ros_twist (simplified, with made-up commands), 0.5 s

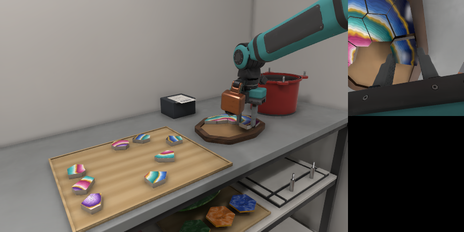R 497 -131 48, 0 0 -100, -97 -22 0, 40. Camera 23 556 359, 74 -58 -33, -63 -78 -4

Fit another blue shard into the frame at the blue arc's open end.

twist: {linear: {x: -0.001, y: -0.002, z: -0.021}, angular: {x: 0.00, y: -0.01, z: 0.02}}
gripper: {position: 0.030}
